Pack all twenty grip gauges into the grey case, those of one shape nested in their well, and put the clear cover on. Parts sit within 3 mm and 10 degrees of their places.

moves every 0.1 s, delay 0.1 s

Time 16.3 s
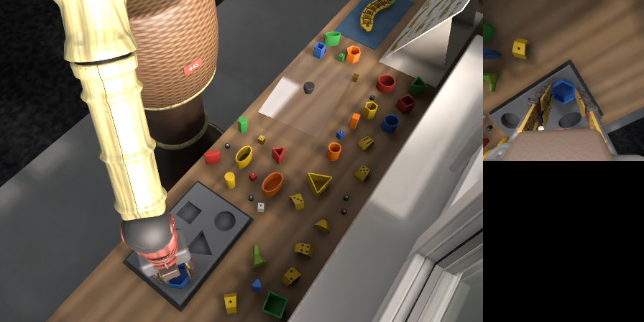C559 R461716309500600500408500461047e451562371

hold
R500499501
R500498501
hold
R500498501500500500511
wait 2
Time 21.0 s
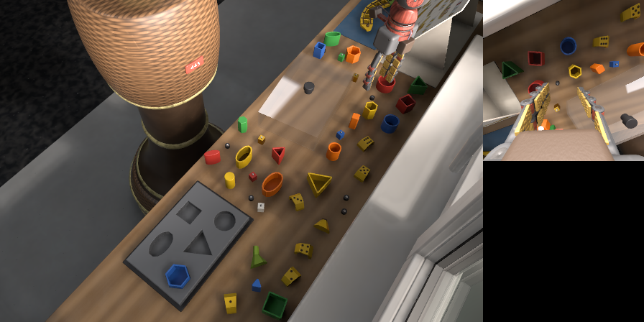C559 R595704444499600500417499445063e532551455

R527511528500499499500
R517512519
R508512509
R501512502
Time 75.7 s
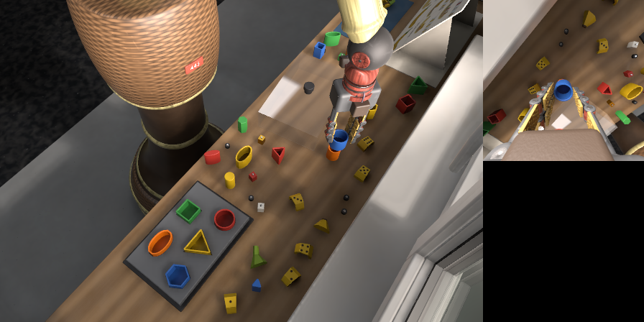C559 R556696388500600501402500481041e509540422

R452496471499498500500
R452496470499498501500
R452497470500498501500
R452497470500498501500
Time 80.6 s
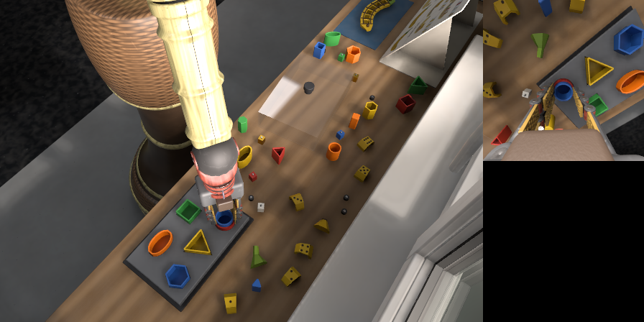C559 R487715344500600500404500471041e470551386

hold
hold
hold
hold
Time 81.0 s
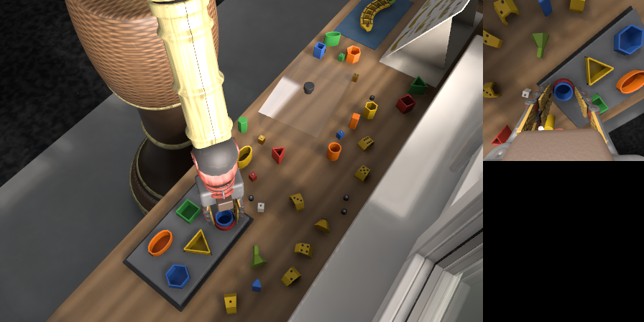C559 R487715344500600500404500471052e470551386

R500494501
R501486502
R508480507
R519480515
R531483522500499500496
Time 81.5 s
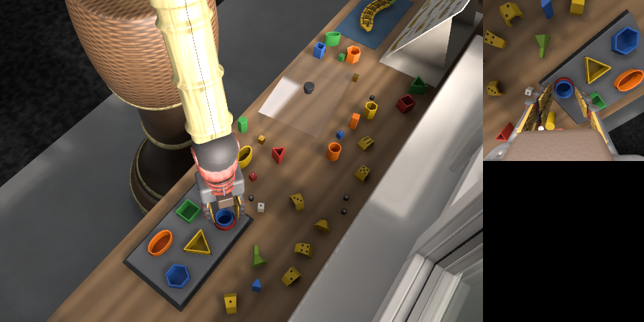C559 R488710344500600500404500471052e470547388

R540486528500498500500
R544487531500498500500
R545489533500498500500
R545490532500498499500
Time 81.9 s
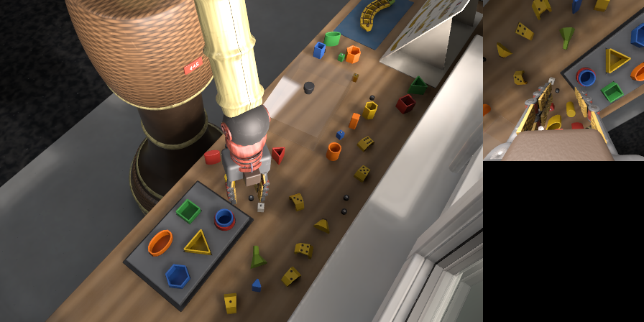C559 R503705355499600499405499469052e479542396

R544493533501498499500
R544493532501498499500
R545494532501498499500
R546494532
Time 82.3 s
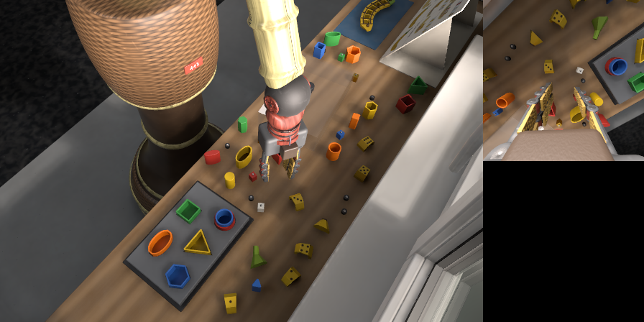C559 R522702368499600499406499467048e491539406

R545495532501498499500
R545495532
R545496531500498499500
R545497531500498499500
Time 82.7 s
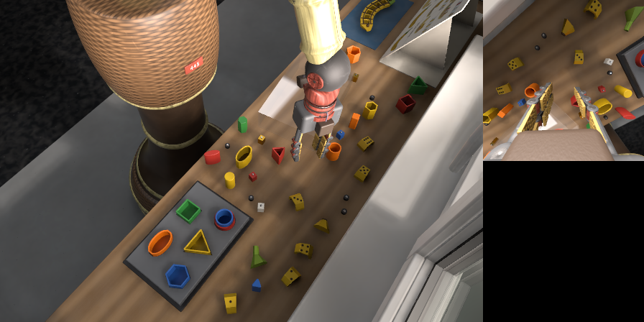C559 R541700381499600500407499464048e501540415

R544498532501498499500
R545497532501498499500
R545497532501498499500
R545498531500498499500
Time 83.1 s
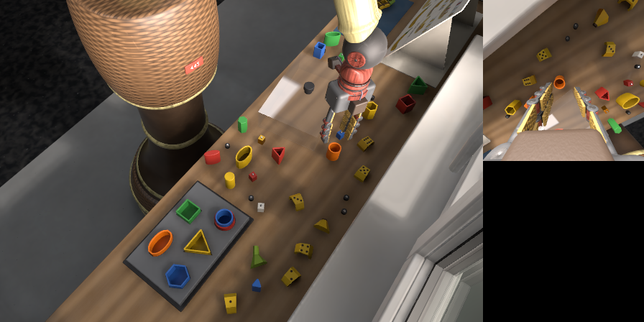C559 R560700395499600500408499462048e511542425

R545499531500498499500
R545500531500498499500
R544501532501498499500
R544501532501498499500
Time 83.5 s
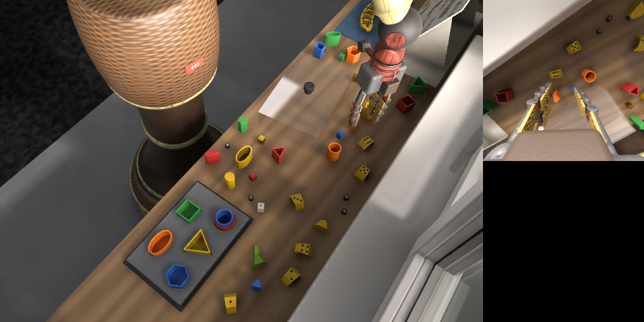C559 R579700408499600499409499459048e521547434

R544501532501498499500
R545502531500498499500
R545504531500498499500
R543506530500498499500
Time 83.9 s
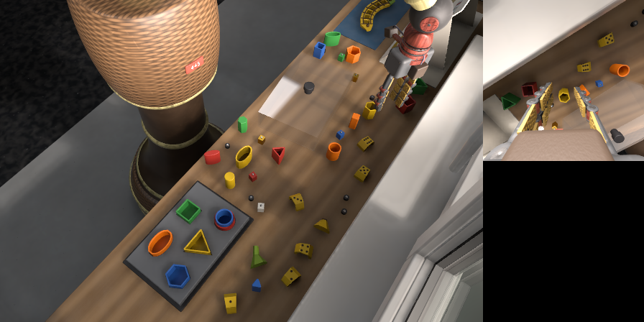C559 R598701421499600500410499457048e530554443

R540508529
R533509524501499499500
R523511518
R513512510500499499500
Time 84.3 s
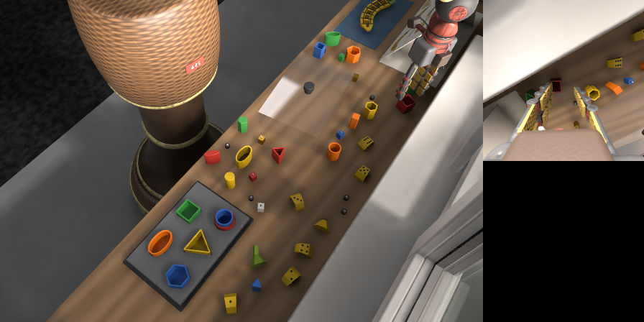C559 R615705433499600500411499455048e537566450

R504512504
R500509501
R498506500
R499503500
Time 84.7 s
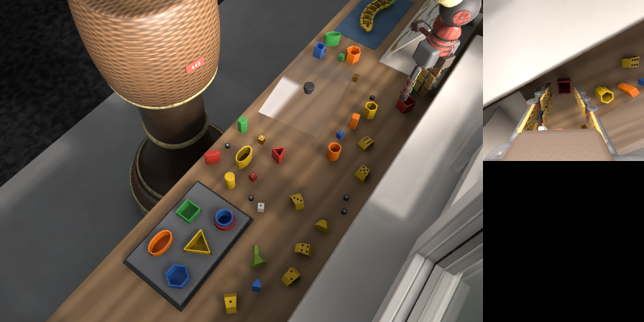C559 R619711436499600500411499454048e540573451

hold
hold
hold
hold
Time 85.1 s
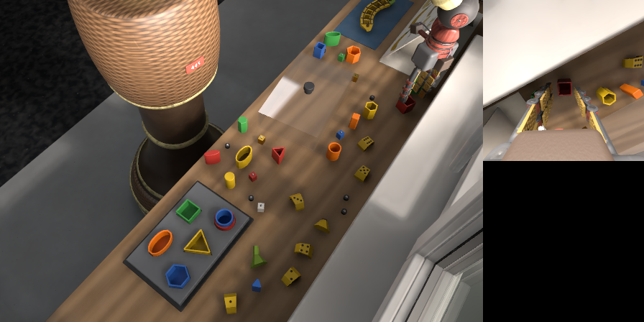C559 R619712436500600500411499454048e540574451

hold
R498498500
R497498499
R496497499
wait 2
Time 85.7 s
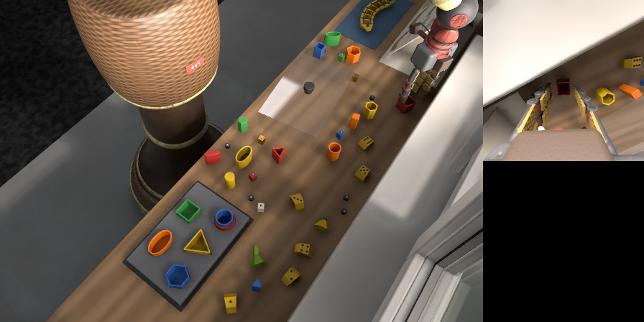C559 R618712436500600500411500454048e540573451

hold
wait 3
R498502500
R499507500
R498511501
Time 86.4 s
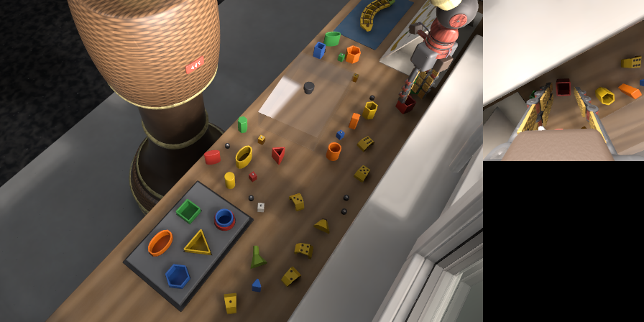C559 R618712436500600500411500454048e540573451

R499510501
R499506500
R498503500
hold
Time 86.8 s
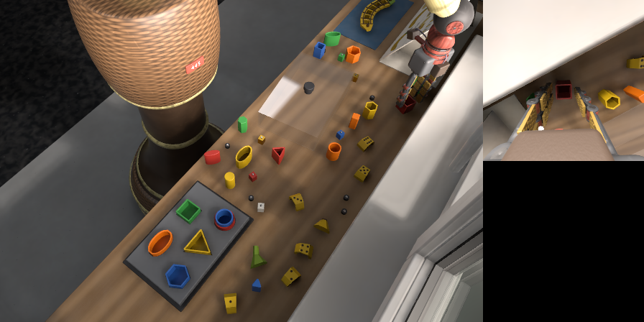C559 R618717436499600500411499454048e541577451

hold
hold
R499498500500500499460
R499498500500500500460
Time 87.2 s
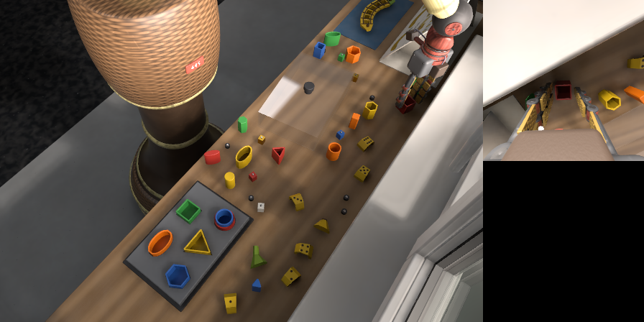C559 R618718436500600500411500454048e541578451

R499498500500500500460
hold
hold
R498497500500500500460
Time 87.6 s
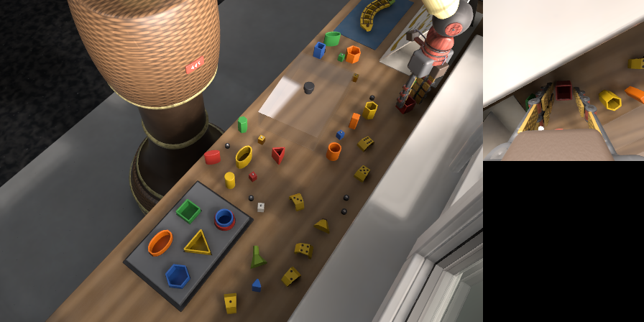C559 R618718436500600500411500454041e541578451

R498497500500500500463
hold
hold
hold
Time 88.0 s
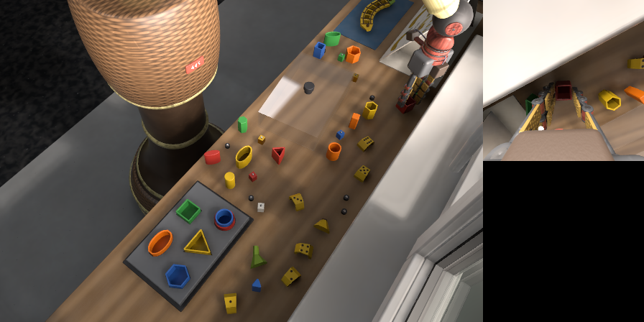C559 R618718436500600500411499454035e541578451

R498493500
R498484500
R498474499
R495469498
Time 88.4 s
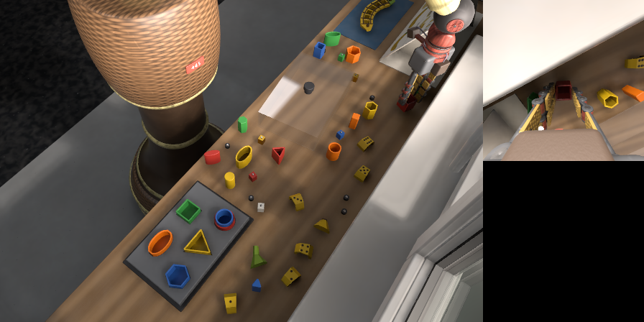C559 R618714436500600500411500454035e540576451

R486470494500499500500
R473476487500498500500
R461481480501497500500
R454484475501496501500
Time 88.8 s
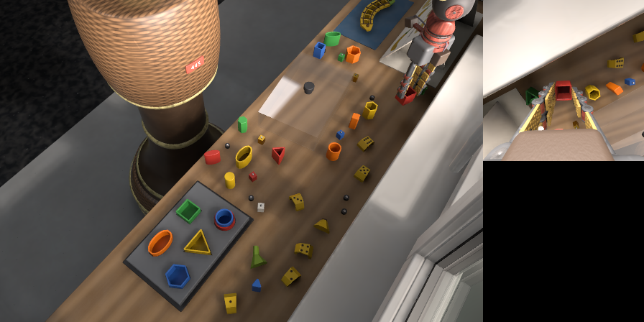C559 R611704432501600499412500452035e536563450

R451486473500496501500
R450488473500496501500
R449489473500496501500
R449490473500496501500
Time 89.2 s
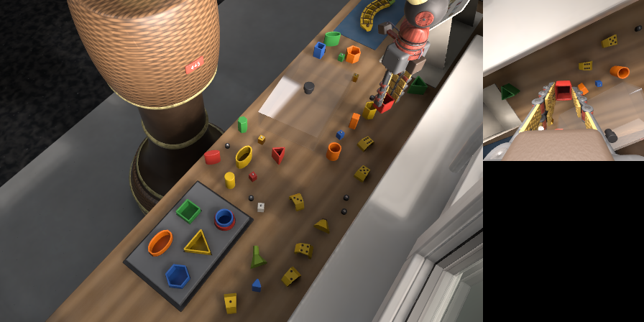C559 R591699421501600500415501447035e527550443

R449491473499496501500
R449492473499496501500
R449493473500496501500
R449494473500496501500
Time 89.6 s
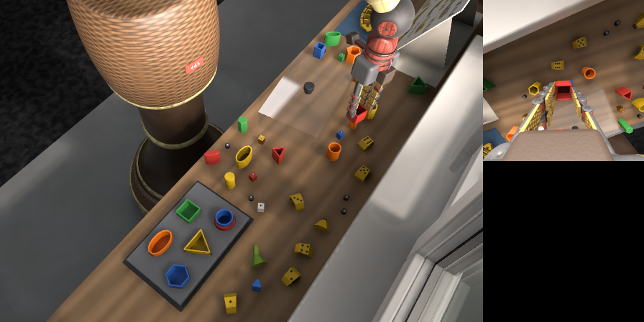C559 R571696409501600500418500442035e517541435

R449495473500496501500
R449495473499496501500
R449495473500496501500
R450495472500495500500
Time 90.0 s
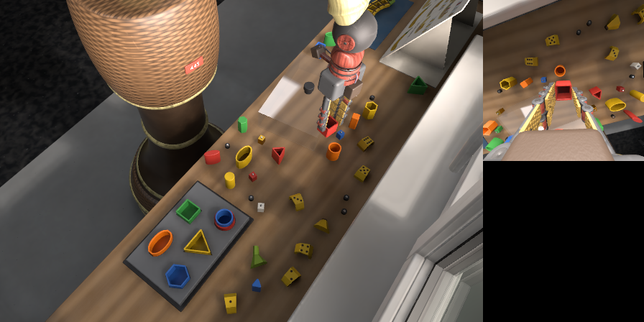C559 R550695398500600500422500438035e507535427

R450496472500495500500
R449497473499496501500
R449497473499496501500
R449497473499496501500
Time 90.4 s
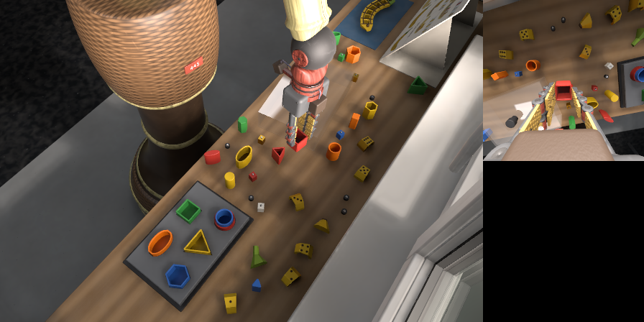C559 R530694386501600500426501433035e495531419

R449498472499496501500
R449499473500496501500
R449500472500496501500
R449500472499496501500
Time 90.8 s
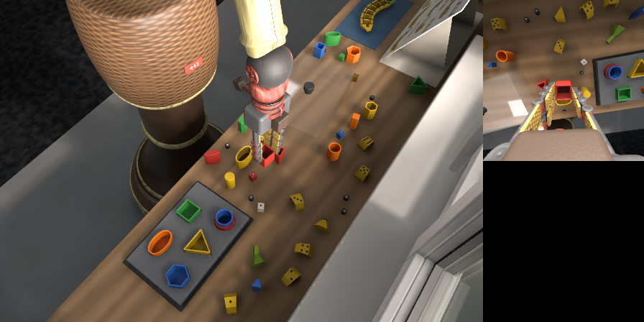C559 R509694375501600501430501429035e483529411

R449501472499496500500
R450502472499496500500
R450503473500496501500
R450504473500496501500
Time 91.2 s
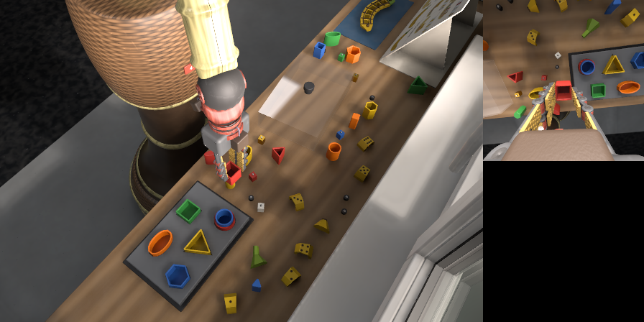C559 R489695363501600500434501425035e470530403

R451506473499496501500
R454509474499496501500
R462511479499497501500
R474513485499498501500
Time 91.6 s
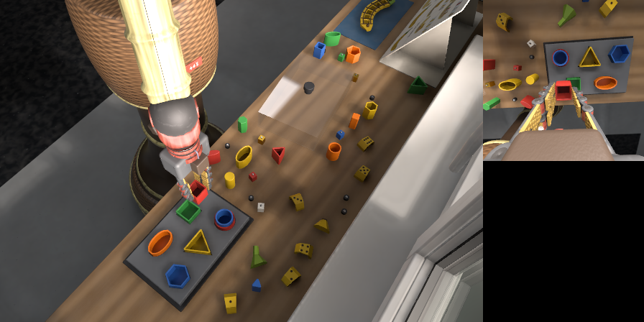C559 R469698353501600501439501421035e458533395

R485514492
R495514498
R499511500
R501507501
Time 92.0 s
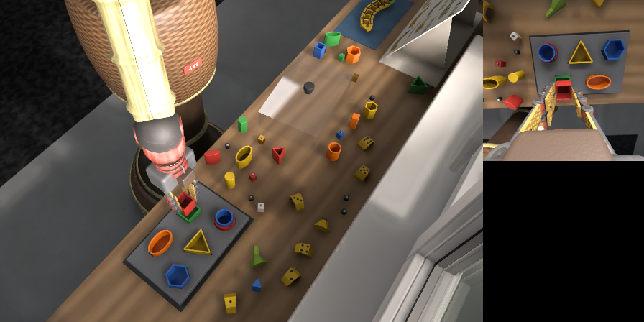C559 R464704349500600500440500420035e454539390

R500503501
hold
hold
hold
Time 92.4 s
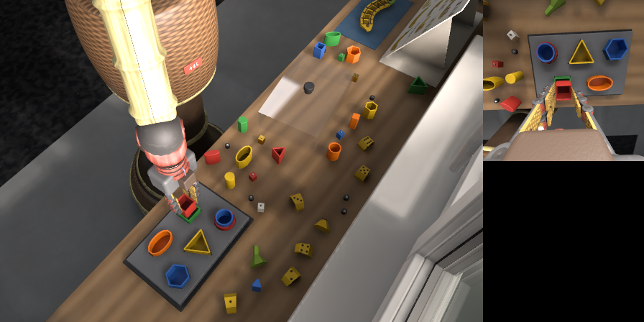C559 R464706349500600500440500420035e454541389

hold
hold
R501499502
R502499502
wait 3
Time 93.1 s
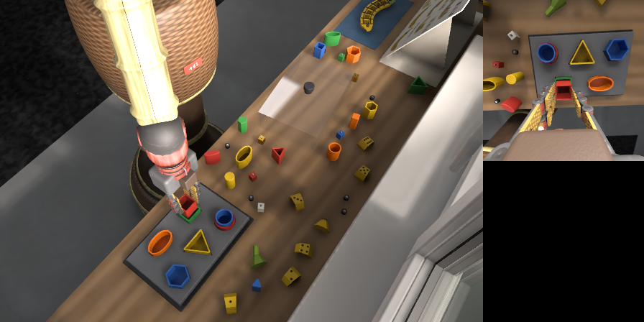C559 R464706349500600500440500420035e455541389

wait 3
R500500501
R500502501
R500504502
R500506502
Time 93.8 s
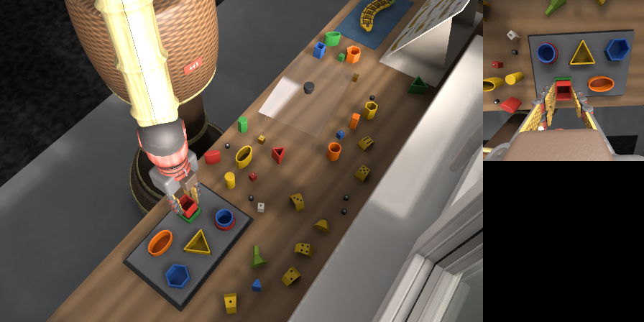C559 R464707349500600500440500420035e455541389

R500508502
R500509501
R500509501
R500509501
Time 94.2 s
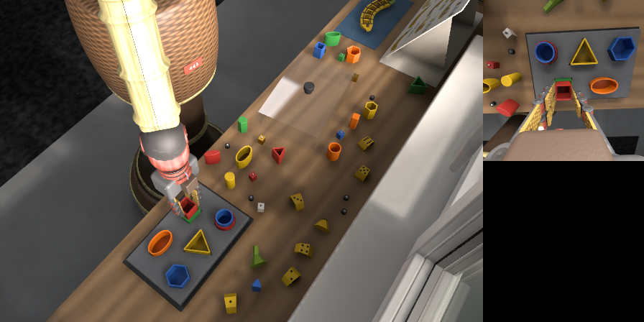C559 R464711349500600500440500420035e455544387

R500508501
R500505501
hold
hold
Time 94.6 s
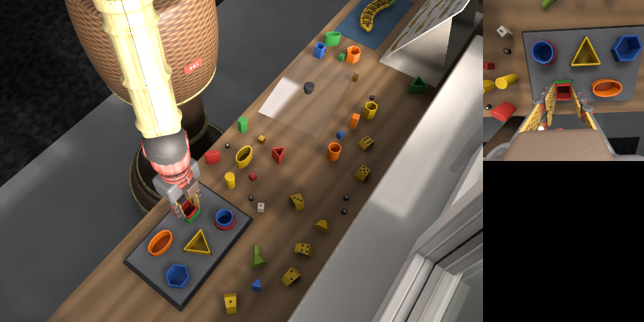C559 R464715349500600500440500420035e455548386

hold
R500498502500500500511
hold
hold
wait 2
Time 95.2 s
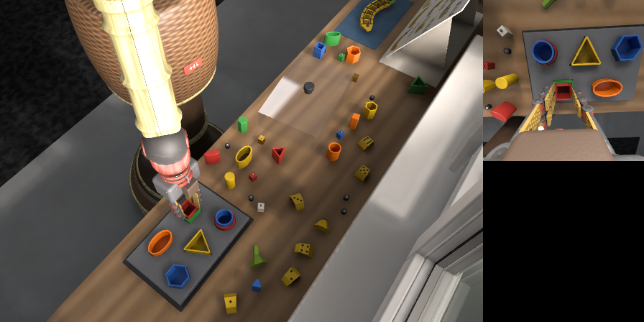C559 R464715349500600500440500420038e455548386

hold
R500494502
R502486503
R509479510
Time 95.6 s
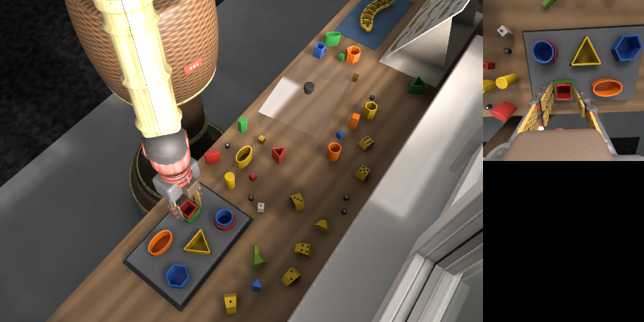C559 R464714350500600500440500420046e455547386

R518476521
R527478532500499500500
R533481538
R536484541
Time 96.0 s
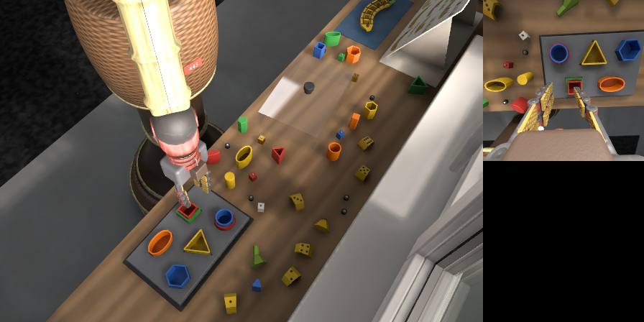C559 R471706357500600499440500420046e460539393

R536486542501499500500
R536488542
R536490542501498500500
R537491543
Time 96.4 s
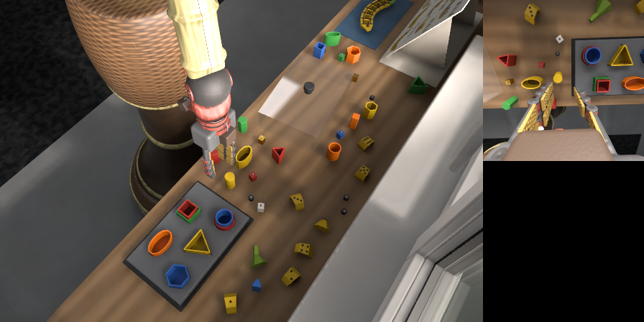C559 R486701374499600499441499419046e471532403

R537492543
R537493543501499499500
R537494542
R537495543501499499500
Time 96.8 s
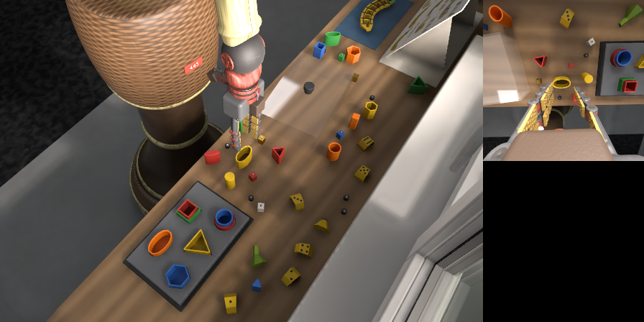C559 R501698391499600499442499418046e482528415

R537495542
R537495542501499499500
R537496542501499499500
R537497542501499499500
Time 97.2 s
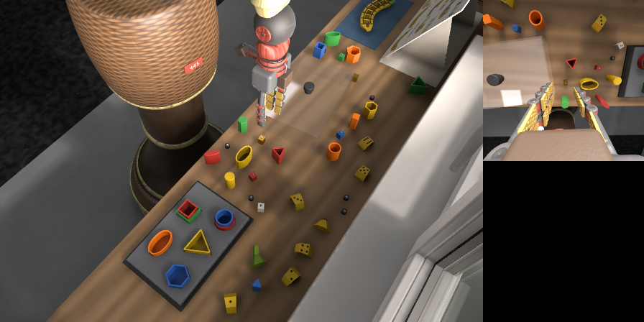C559 R517696408499600499443499418046e492527428

R537497542501499499500
R537498542501499499500
R537499542501499499500
R537499542501499499500
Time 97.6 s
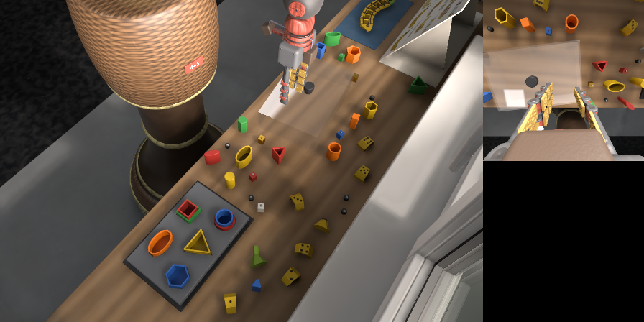C559 R532695426499600499444499417046e502527441

R538499542501499499500
R537500542501498499500
R537501542
R537502542
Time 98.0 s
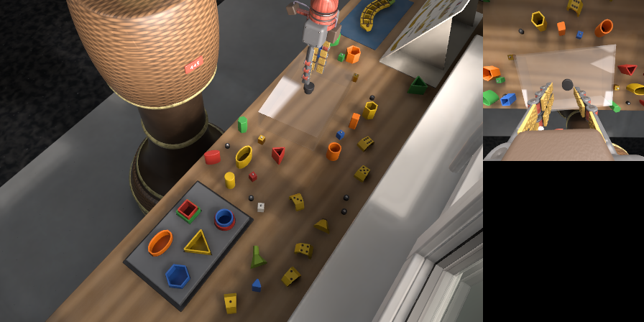C559 R547695443499600499446499416046e509529453

R538503542501499499500
R537504542
R537505542
R537506541501499500500
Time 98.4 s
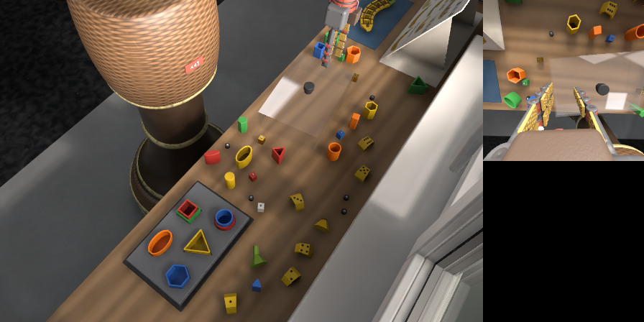C559 R563697461500600499447499415046e517534465

R537508541
R536510540501499499500
R532513538
R526515530501499499500
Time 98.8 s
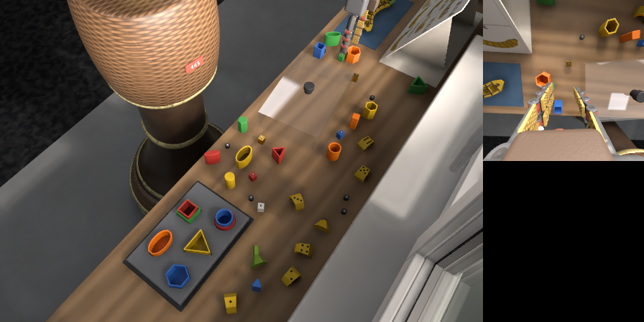C559 R578701478499600499448499415046e524542476

R518516521
R510516511
R503514504
R499511500
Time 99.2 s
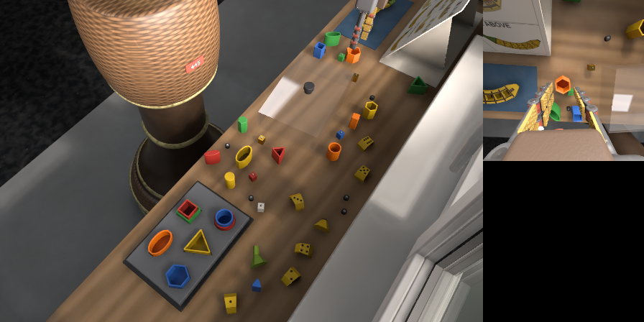C559 R587708488499600499449499414046e529551481

R498507500
R498503500
R499500500
hold
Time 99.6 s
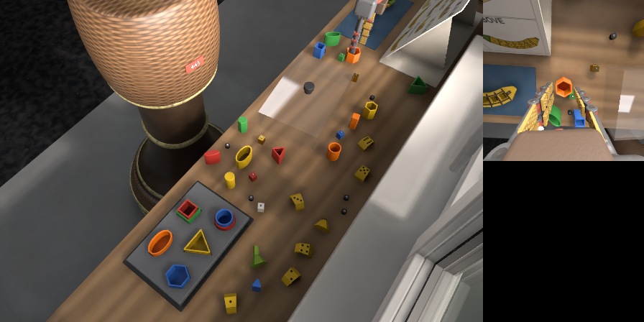C559 R587712488499600500449500414046e531554482

hold
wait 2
R497498499
hold
hold
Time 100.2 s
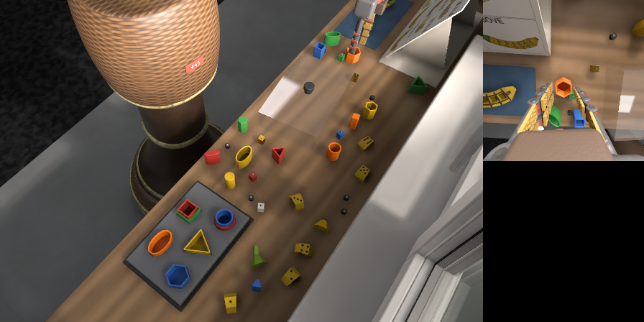C559 R587712487500600500449500414046e531554481

hold
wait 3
R499502500
R499506501500499500500
R499510501
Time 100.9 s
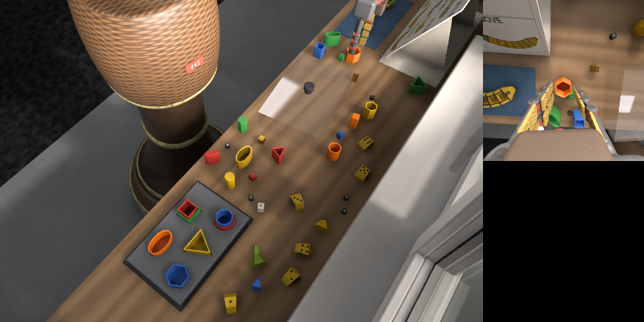C559 R587713487500600500449500414046e531554481

R499510500
R498507500
R498503500
hold
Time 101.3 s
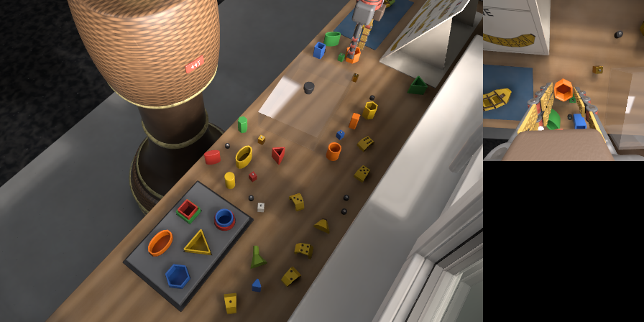C559 R587717488499600500449500414046e532558482

hold
R499498500500500499460
R499498500500500499460
R499498500500500500460
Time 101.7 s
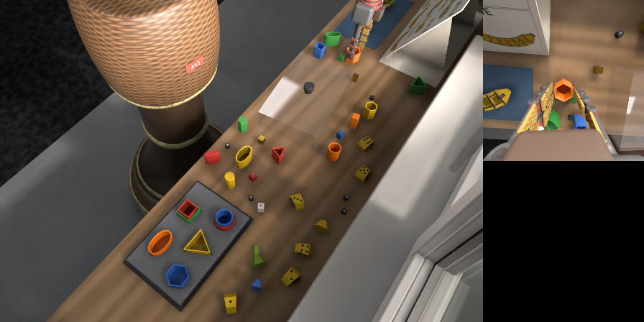C559 R587718488500600500449500414046e532558482

R499498500
R499498500500500500460
R498499500500500500460
hold
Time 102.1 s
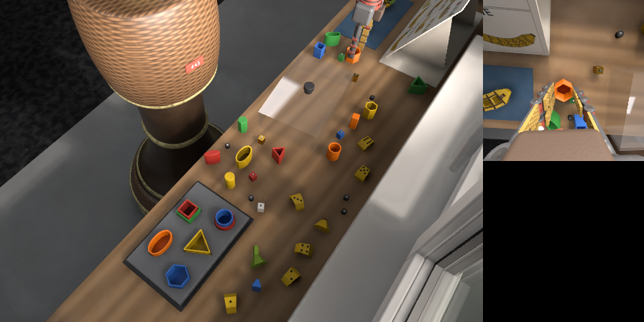C559 R587718488500600500449500414040e532558482

hold
hold
hold
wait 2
R498489500
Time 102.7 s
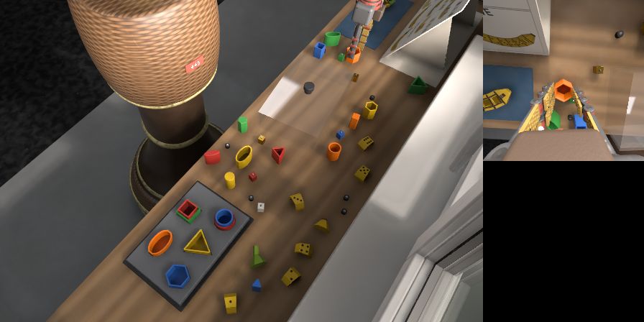C559 R587718488500600500449500414039e532558482

R498479499
R499467498
R496463495
R489464485500501500500
